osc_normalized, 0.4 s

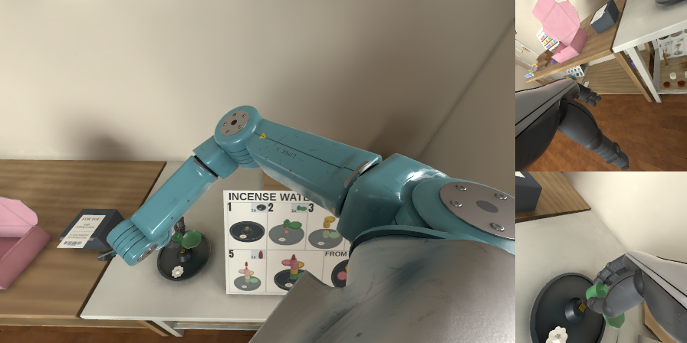R 494 -103 90, -1 -6 -100, 73 -68 3, 22, tips 16 30 124, 24 66 125, 6 67 125. L 264 312 65, -6 0 -100, -100 0 6, 96, tips 15 12 123, 21 -106 124, 4 -106 125. Base. Head -45 42. Camera 117 -59 619, 52 -53 -67, -71 -70 0

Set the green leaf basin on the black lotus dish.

[-0.064, 0.032, -0.117, -0.007, 0.000, 0.001, 0.85, 0.000, 0.000, 0.000, 0.000, 0.000, 0.000, 0.000, 0.000, 0.000, 0.000, 0.000, 0.000, 0.000, 0.000, 0.000, -1.00, 0.000, 0.000, 0.000, 0.000, 0.000, 0.000, 0.000, 0.000, 0.000, 0.000, 0.000, 0.000, 0.000, 0.000]
